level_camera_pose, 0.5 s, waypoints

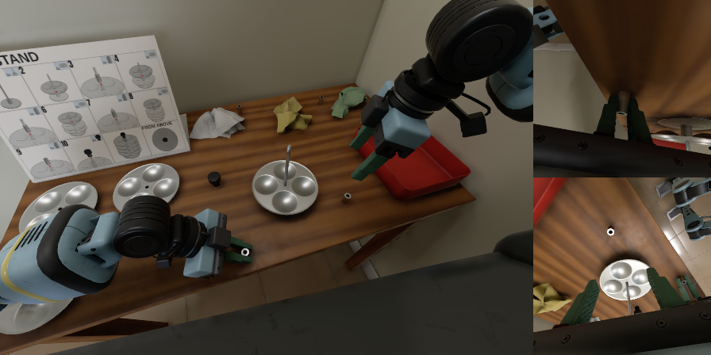R 173 292 263, -21 98 5, -21 1 -98, 69. L -45 451 134, 67 74 2, -3 -1 100, 15. Base. Camera 470, 0 80 60, 100 0 0
R543573316479598505479501402069 L489613283567574502497499600015 B500500500

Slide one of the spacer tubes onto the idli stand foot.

L492581296567574502497499600000
